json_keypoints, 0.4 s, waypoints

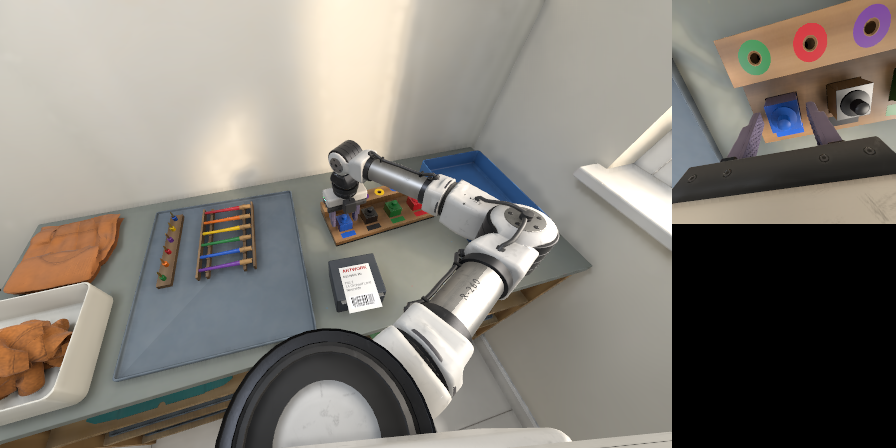R 736 -66 871, 2 -1 -100, 27 -96 1, 58. Base. Camera 246 -6 1461, 62 -5 -78, -7 -100 0
{"arm": {"points": [734.0, -65.8, 990.9, 725.9, -29.0, 870.5, 746.5, -103.9, 871.3]}, "base": [0.0, 0.0, 0.000]}

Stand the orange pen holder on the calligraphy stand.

{"arm": {"points": [756.7, -12.4, 1044.3, 743.0, 12.3, 925.0, 742.5, -37.5, 925.2]}}
